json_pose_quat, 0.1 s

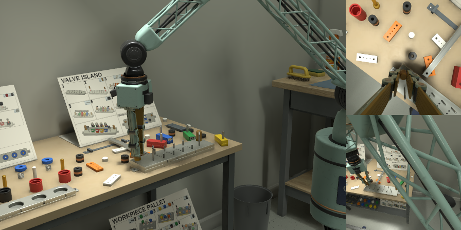R 370 -773 68, 0 0 -100, -99 11 0, 20. Base. Camera 1758 -305 621, -93 -23 -28, -23 97 -2
{"arm": {"position": [0.370, -0.773, 0.068], "rotation": [0.001, -0.668, 0.744, 0.000], "gripper": 0.020}, "base": [0.000, 0.000, 0.000]}

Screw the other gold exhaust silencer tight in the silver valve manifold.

{"arm": {"rotation": [0.001, -0.521, 0.853, 0.000], "gripper": 0.000}}
